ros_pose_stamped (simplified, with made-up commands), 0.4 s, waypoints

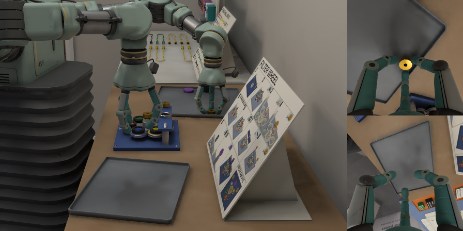R 457 -301 158, 0 0 -100, 69 -73 0, 46, tips 0 -31 146, 27 16 147, -27 15 146. L 579 237 25, 0 0 -100, 91 -41 0, 37, tips 0 27 147, 23 -14 147, -23 -13 147. Base. Camera 753 -1381 573, -17 93 -33, 98 19 1
right_pose: {position: {x: 0.4572, y: -0.3007, z: 0.1581}, orientation: {x: -0.929, y: -0.369, z: 0.001, w: 0.002}}
right_gripper: {position: 0.0458}
right_thumb: {thumb_x: 0.0000, thumb_y: -0.0305, thumb_z: 0.1461}
right_index: {index_x: 0.0271, index_y: 0.0159, index_z: 0.1470}
right_middle: {middle_x: -0.0269, middle_y: 0.0151, middle_z: 0.1461}
left_pose: {position: {x: 0.5787, y: 0.2374, z: 0.0246}, orientation: {x: 0.840, y: 0.543, z: 0.000, w: 0.001}}
left_gripper: {position: 0.0371}
left_thumb: {thumb_x: 0.0000, thumb_y: 0.0266, thumb_z: 0.1469}
left_index: {index_x: 0.0228, index_y: -0.0136, index_z: 0.1467}
left_middle: {middle_x: -0.0230, middle_y: -0.0131, middle_z: 0.1468}
base: {forward: 0.0000, left: 0.0000, turn_left: 0.000}

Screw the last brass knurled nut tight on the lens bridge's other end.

right_pose: {position: {x: 0.4576, y: -0.3006, z: 0.1580}, orientation: {x: -0.929, y: -0.369, z: 0.001, w: 0.002}}
right_thumb: {thumb_x: 0.0000, thumb_y: -0.0299, thumb_z: 0.1461}
right_index: {index_x: 0.0270, index_y: 0.0159, index_z: 0.1470}
right_middle: {middle_x: -0.0265, middle_y: 0.0149, middle_z: 0.1460}
left_pose: {position: {x: 0.5789, y: 0.2372, z: 0.0200}, orientation: {x: 0.840, y: 0.542, z: 0.000, w: 0.001}}
left_gripper: {position: 0.0354}
left_thumb: {thumb_x: 0.0000, thumb_y: 0.0236, thumb_z: 0.1469}
left_index: {index_x: 0.0209, index_y: -0.0121, index_z: 0.1467}
left_middle: {middle_x: -0.0204, middle_y: -0.0116, middle_z: 0.1468}
base: {forward: 0.0002, left: 0.0000, turn_left: 0.000}
